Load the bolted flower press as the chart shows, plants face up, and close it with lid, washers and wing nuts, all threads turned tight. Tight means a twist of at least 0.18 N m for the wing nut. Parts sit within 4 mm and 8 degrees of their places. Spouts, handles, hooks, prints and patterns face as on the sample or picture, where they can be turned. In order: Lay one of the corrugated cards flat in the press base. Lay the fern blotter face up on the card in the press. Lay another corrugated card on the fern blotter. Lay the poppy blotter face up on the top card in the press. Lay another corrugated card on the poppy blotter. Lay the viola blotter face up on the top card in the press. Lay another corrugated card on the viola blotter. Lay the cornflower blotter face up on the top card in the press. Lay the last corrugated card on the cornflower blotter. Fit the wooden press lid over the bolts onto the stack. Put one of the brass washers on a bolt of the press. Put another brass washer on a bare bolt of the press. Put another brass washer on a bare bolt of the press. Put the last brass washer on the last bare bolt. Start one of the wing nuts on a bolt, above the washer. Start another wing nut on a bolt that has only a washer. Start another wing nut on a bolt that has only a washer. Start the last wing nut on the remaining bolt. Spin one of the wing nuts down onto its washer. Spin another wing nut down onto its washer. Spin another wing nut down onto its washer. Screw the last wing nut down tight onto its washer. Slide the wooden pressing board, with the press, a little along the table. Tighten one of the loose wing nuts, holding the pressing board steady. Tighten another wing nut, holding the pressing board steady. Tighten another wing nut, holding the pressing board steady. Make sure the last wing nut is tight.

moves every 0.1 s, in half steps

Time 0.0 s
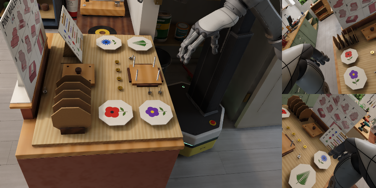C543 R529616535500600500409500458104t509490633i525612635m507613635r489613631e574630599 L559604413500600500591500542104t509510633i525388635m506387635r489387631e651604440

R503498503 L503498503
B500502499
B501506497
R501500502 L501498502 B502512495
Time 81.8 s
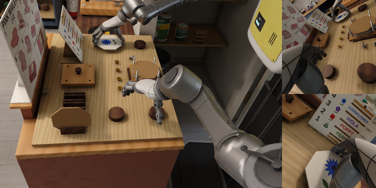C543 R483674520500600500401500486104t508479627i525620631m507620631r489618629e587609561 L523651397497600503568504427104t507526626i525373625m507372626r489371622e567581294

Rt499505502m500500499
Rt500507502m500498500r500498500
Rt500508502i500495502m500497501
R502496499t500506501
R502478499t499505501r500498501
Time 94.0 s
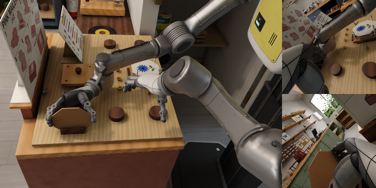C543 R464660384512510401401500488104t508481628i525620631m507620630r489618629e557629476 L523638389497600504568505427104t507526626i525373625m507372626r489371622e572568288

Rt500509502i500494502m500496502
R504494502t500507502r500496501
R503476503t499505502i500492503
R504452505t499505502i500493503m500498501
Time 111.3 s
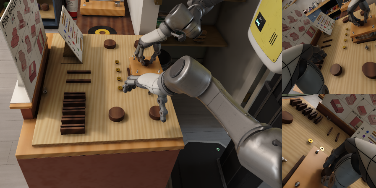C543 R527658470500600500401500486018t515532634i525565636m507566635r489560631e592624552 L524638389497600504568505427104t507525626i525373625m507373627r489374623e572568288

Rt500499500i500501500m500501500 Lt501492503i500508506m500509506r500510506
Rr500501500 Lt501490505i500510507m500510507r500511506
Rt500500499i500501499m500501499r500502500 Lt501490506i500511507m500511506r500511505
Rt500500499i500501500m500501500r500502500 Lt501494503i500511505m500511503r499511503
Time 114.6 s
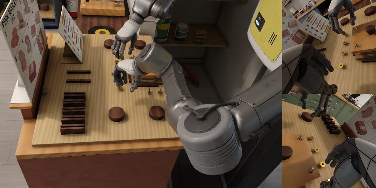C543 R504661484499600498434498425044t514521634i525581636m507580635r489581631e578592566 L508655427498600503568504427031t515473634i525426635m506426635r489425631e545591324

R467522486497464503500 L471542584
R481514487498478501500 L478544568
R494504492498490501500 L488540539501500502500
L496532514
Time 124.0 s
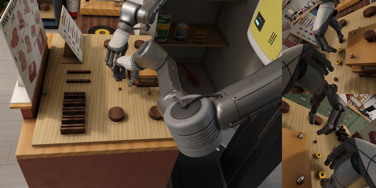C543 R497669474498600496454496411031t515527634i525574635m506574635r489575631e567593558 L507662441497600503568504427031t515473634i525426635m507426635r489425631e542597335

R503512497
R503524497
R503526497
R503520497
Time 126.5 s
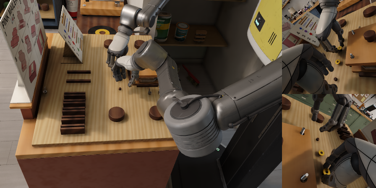C543 R497671474498600496454496411013t516535634i525565636m507563635r489558631e567594558 L507662441497600503568504427031t515473634i525426635m507426635r489425631e542598335

R543418508
R568416513
R582424518
R593440519
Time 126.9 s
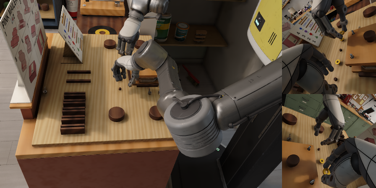C543 R509654477497600497454496411013t516535634i525565636m507563635r489558631e576584567 L507662441497600503568504427031t515473634i525426635m507426635r489425631e542598335

R600460521
R603482521
R600506521
R581520516
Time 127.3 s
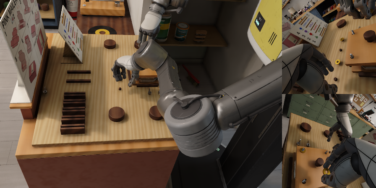C543 R530650483497600497454496411013t516535634i525565636m507563635r489558631e591577576 L507662441497600503568504427031t515473634i525426635m507426635r489425631e542597335

R552526509
R525522502t500507498i500495498
hold
hold
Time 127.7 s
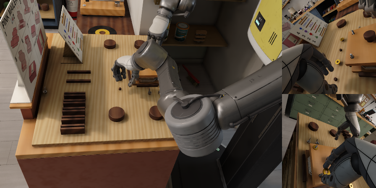C543 R537654485498600496454496411013t516535634i525565635m507563635r489558631e596579578 L507662441497600503568504427031t515473634i525426635m507426635r489425631e542597335

R503498497
hold
R503502497
R503512497
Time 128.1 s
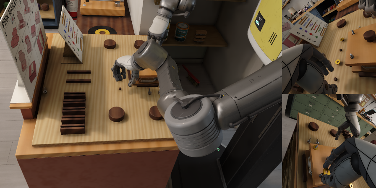C543 R537654484498600496454496411013t516535634i525565635m507563635r489558631e596579578 L507662441497600503568504427031t515473634i525426635m507426635r489425631e542597335

R503518497
R503518497
R503514497
R503510497
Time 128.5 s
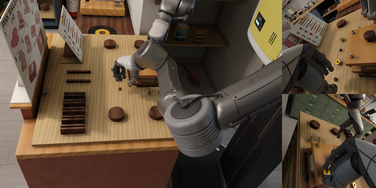C543 R537658484498600496454496411013t516535634i525565635m507563635r489558631e597582577 L507662441497600503568504427031t515473634i525426635m507426635r489425631e542597335

R502506496
hold
R502500499
hold
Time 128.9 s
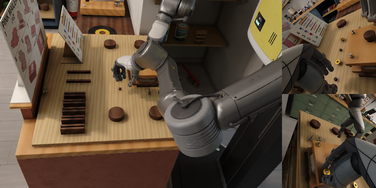C543 R537659484498600496454496411013t516535634i525565635m507563635r489558631e597583577 L507662441497600503568504427031t515473634i525426635m507426635r489425631e542597335

hold
Re500508497
Re517532496
Re534558490
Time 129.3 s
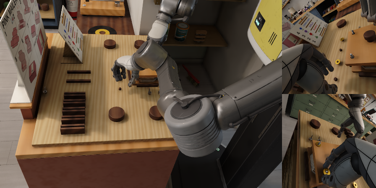C543 R537659484498600496454496411013t516535634i525565635m507563635r489558631e599586577 L507662441497600503568504427031t515473634i525426635m507426635r489425631e542598335

Re538570484
Re539574478
Re539580472
Re540586464
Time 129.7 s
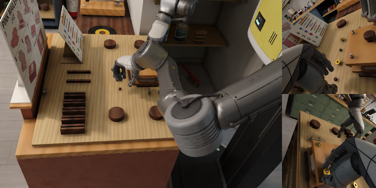C543 R537659484498600496454496411013t516535634i525565635m507563635r489558631e608601572 L507662441497600503568504427031t515473634i525426635m507426635r489425631e542597335

Re538590455
Re536592444
Re533594433
Re530594423
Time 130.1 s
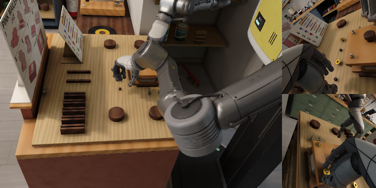C543 R537659484498600496454495411013t516535634i525565635m507563635r489558631e617621561 L507662441497600503568504427031t515473634i525426635m507426635r489425631e542597335

Re519574432
hold
hold
Rt501506499i499496499
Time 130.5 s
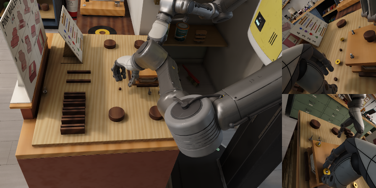C543 R537659484498600496454496411013t516535634i525565635m507563636r489558631e620630553 L507662441497600503568504427031t515473634i525426635m507426635r489425631e542597335

Rt500503499i499498499m500499499
Rt500499500i500500499m500501500
Ri500501500r500501500
Rm500501500
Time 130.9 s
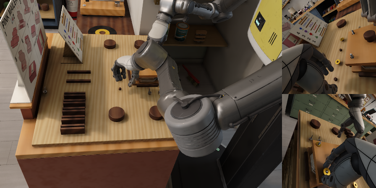C543 R537659484498600496454496411015t516534634i525566635m507564636r489559631e620630553 L507662441497600503568504427031t515473634i525426635m507426635r489425631e542597335

Rt500499500i500501500m500501500r500502500
Rt500498500i500502500m500502500r500503500
Rt499495500i500505500m500506500r500507500
Rt499494500i500507501m500509500r500509500
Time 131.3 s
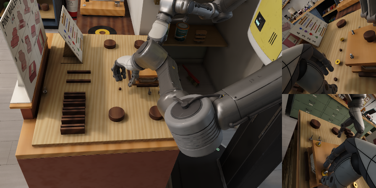C543 R537659484498600496454496411020t515531634i525569635m507567636r489563631e620630553 L507662441497600503568504427031t515473634i525426635m507426635r489425631e542597335

Ri500505500r500510500
Rr500509500
hold
hold
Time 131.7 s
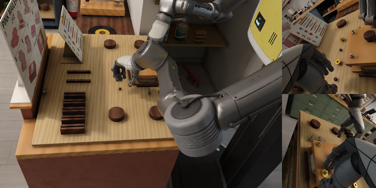C543 R537659484498600496454496411031t515527634i525573635m507574636r489573631e620630553 L507662441497600503568504427031t515473634i525426635m507426635r489425631e542597335

R502482499 L498500510
R499460498e481494505 L492500525
R478466518 L483502545
R451490544 L476504562
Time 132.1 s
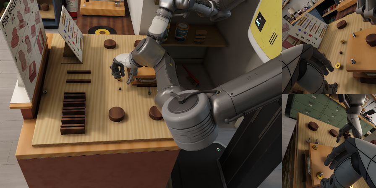C543 R535654486498600497454496411031t515527634i525574635m507574636r489575631e617628554 L504662447497600503568504427031t515473634i525426635m507426635r489425631e540598340

R428512554 L476512564
R417526551 L478518558e491508562
R412532534 L488522536e497510544
R408532517 L497522513e504514520
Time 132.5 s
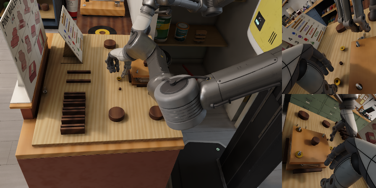C543 R517659496499600496454496411031t515527634i525574635m507574636r489575631e606625555 L499666459497600503568504426031t515473634i525426635m507426635r489425631e538600353

R409528503 L502516499
R415526495
R433522491
R454514491
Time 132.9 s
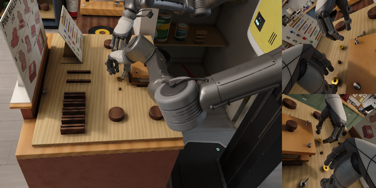C543 R499665496499600496454496411031t515527634i525574635m507574636r489575631e591626549 L499669459497600503568504427031t515473634i525426635m507426635r489425631e539601354

R476506494
hold
hold
hold
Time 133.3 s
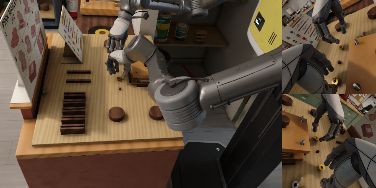C543 R496666495498600496454496411031t515527634i525574635m507574636r489575631e588626547 L499669459497600503568504427031t515473634i525426635m507426635r489425631e539601354

R502498499 L500512497
L500524497
L503526497
L503520497
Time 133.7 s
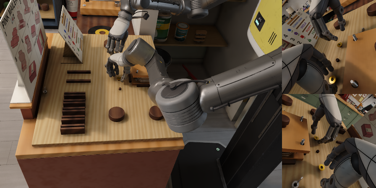C543 R496667495498600496454496411031t515527634i525574635m507574636r489575631e588626547 L499673459497600503568504427031t515473634i525426635m507426635r489425631e540604355

L502512496
hold
hold
Lt500501500
Lt500499500i500502500m500502500r500502500
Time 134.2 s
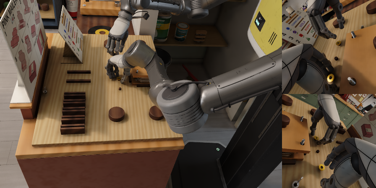C543 R496667495498600496454496411031t515527634i525574635m507574636r489575631e588626547 L499674459497600503568504427031t515472634i525426635m507426635r489425631e541605355

Lt501496500i500505500m500505500r500505500
Li500505500m500505500
Lt501495500i500505500m500505500r500505500
Lt501495500i500505500m500505500r500505500
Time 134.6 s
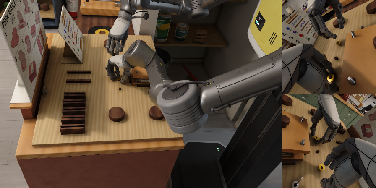C543 R496666495498600496454496411031t515527634i525574635m507574636r489575631e588626547 L499674459497600503568504427022t515470634i525432636m506432636r489431631e540605355

Lt501495500i500505500m500505500r500505500
Lt501494500i500506500m500506500r500505500
Lt501494500i500506500m500506500r500505500
Lt501493500i500501500m500501500r500505500
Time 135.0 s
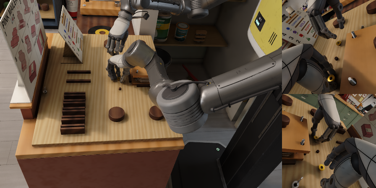C543 R496667495498600496454496411031t515527634i525574635m507574636r489575631e588626547 L499674459497600503568504427014t516467635i526437636m507437636r489438631e540605355

Lt501496499i499503499m500502499r500506500
Lt501491497i499505498m500503498r500505500
Lt501491497i499506498m500504498
Lt501491497
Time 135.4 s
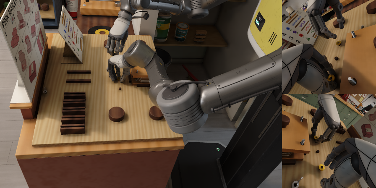C543 R496667495498600496454496411031t515527634i525574635m507574636r489575631e588626547 L499674459497600503568504427013t516466635i525437636m507437636r489443631e540605355

Lt501491498
L503496497t501491498
L503476497
L507450499
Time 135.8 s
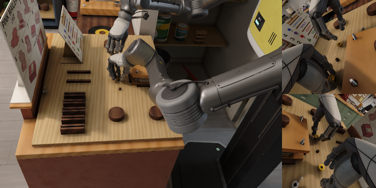C543 R496667495498600496454496411031t515527634i525574635m507574636r489575631e588626547 L499671459497600503568504427013t516466635i525437636m507437636r489444631e540604354

L529430494e485466482
L555422491e487466475
L571428488e492474475
Re495504491 L574444488t500492498e496484480
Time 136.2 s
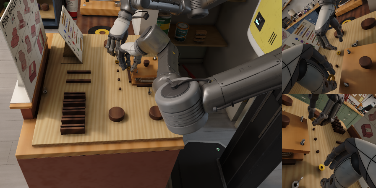C543 R496666495498600496454496411031t515527634i525574635m507574636r489575631e588626547 L509657457496600503568505427013t516466635i525437636m507437636r489444631e538598349

L556468490e500496487
L536490493e503504495
L517500496e502504499
L509500498502500499500
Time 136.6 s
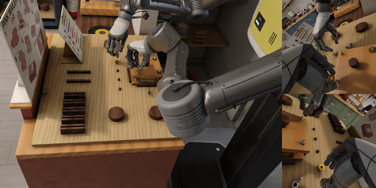C543 R496667495498600496454496411031t515527634i525574635m507574636r489575631e588626547 L517654456497600503568505427013t516466635i525437636m507437636r489444631e539598347

hold
hold
L503508500
L504518502t500492498
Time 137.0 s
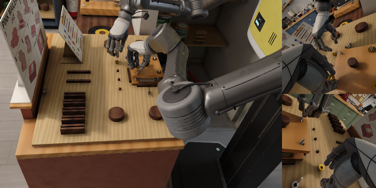C543 R496666495498600496454496411031t515527634i525574635m507574636r489575631e588627547 L517655457497600504568505427013t516466635i525437636m507437636r489444631e539599347

L504518502t500492498
L504514502498500501500t500492498
L503514500t500492498
L503512497t500492498
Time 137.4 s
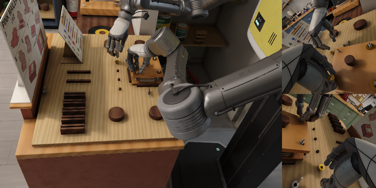C543 R496667495498600496454496411031t515527634i525574635m507574636r489575631e588627547 L518659457497600503568504427013t516466635i525437636m507437636r489444631e540602348

Lt500492498
Lt500492498
Lt500492498
L502498499t500492498
Lt500494499i499504499m500503499
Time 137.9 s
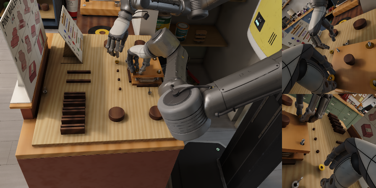C543 R496667495498600496454496411031t515527634i525574635m507574636r489575631e588627547 L518659457497600503568504427013t516466635i525437636m507437636r489444631e540602348

Lt500498500i500501500m500501500
Lt500500499i500499500m500499500
Lt500500499r500499500
Lt500501500i500499500m500499500r500498500
